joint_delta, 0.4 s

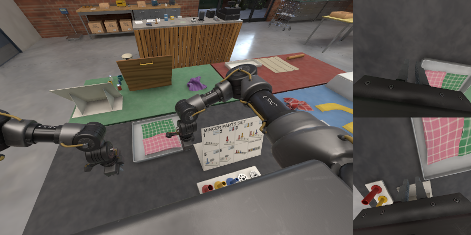R joints 84 18 -115 114 -67 -16 95, 406 -136 163, 0 0 -100, 100 -2 0, 17. L joints 84 30 -119 123 -65 -23 89, 379 217 158, 3 0 -100, 100 -2 3, 17. Torso joints 905. Base. Head -14 50. Camera 124 -18 796, 62 -16 -77, -25 -97 0

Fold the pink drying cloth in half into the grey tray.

R500500500499500500499500 L507518500512498517493500 B500500500 E500500
